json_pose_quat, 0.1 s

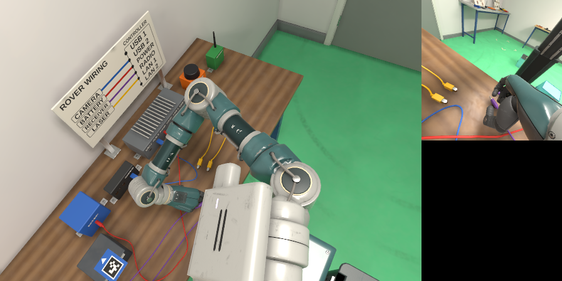R 351 -114 879, 10 -31 -94, -96 -27 -2, 12, tips 17 28 106, 17 67 108, 7 43 74, -10 40 66, -21 39 59. Base. Camera 66 55 1804, 32 -35 -88, -85 -52 -11
{"arm": {"position": [0.351, -0.114, 0.879], "rotation": [0.095, 0.783, -0.599, 0.137], "gripper": 0.012, "thumb": [0.017, 0.028, 0.106], "index": [0.017, 0.067, 0.108], "middle": [0.007, 0.043, 0.074], "ring": [-0.010, 0.040, 0.066], "little": [-0.021, 0.039, 0.059]}, "base": [0.000, 0.000, 0.000]}

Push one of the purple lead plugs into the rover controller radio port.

{"arm": {"position": [0.312, -0.081, 0.869], "rotation": [0.114, 0.699, -0.695, 0.119], "middle": [0.007, 0.043, 0.073]}}
